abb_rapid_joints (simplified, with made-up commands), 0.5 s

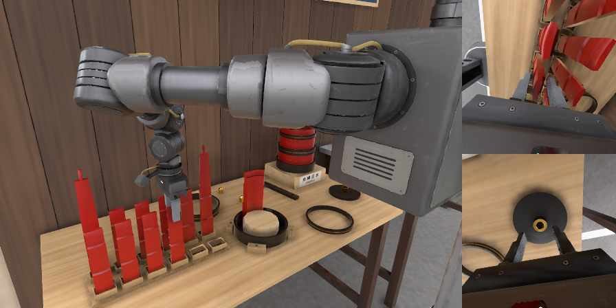R joints 81 49 -124 79 -49 2 -57, 498 -468 76, -1 0 -100, -1 -100 0, 54. L joints 93 46 -118 100 -64 -2 52, 498 362 185, 0 0 -100, 100 -1 0, 35. Torso joints 825. Base. Camera -191 620 631, 78 -52 -35, -56 -83 0
T_ROB_R: MoveAbsJ [81.2,49.1,-123.9,78.9,-49.3,1.6,-57.3], v10, fine, tool0;
T_ROB_R: g_MoveTo 53.9;
T_ROB_L: MoveAbsJ [93.5,46.1,-118.5,100.1,-63.9,-2.0,52.2], v10, fine, tool0;
T_ROB_L: g_MoveTo 35.0;
Set_torso [825.3];
Set_base [0.0,0.0,0.0];

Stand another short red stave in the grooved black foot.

T_ROB_L: MoveAbsJ [93.4,46.1,-118.5,100.2,-63.9,-2.0,52.2], v10, fine, tool0;
T_ROB_L: g_MoveTo 22.4;
